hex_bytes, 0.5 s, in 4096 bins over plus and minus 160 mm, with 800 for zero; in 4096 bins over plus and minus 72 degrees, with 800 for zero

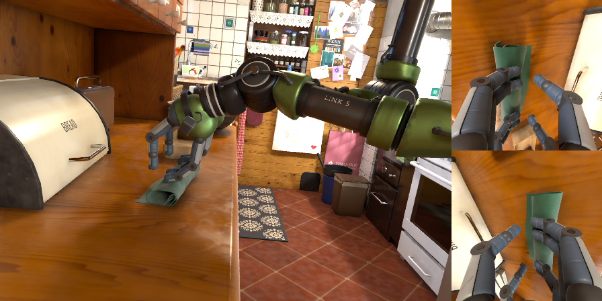R -87 192 729, -44 90 5, 89 44 -11, 16, tips 0 -19 145, 12 14 145, -12 14 145. L -99 195 624, -44 90 6, -89 -44 11, 18, tips 0 19 146, 12 -18 146, -12 -14 145. Base. Camera 253, 2 23 97, 100 -9 0

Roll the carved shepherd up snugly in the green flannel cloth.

80668089F99D80980ECE680080080080082381380082881380698489E65B8057F3D2E8008008008008008008007CD815800800800
